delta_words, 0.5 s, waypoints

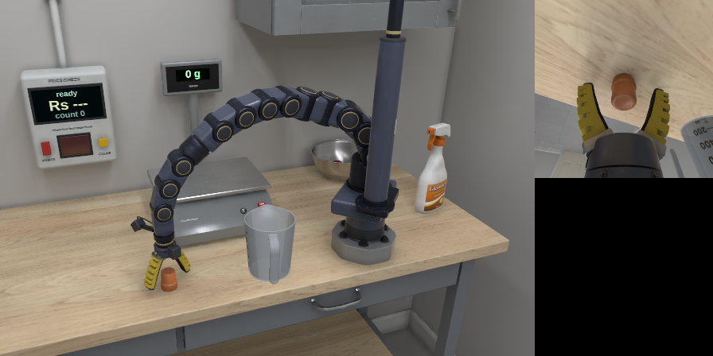R -223 689 958, 1 100 0, 71 -1 71, 69. Camera 721, 0 42 91, 100 -1 0

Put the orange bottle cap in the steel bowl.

R near 1 tipaway 0 close 44
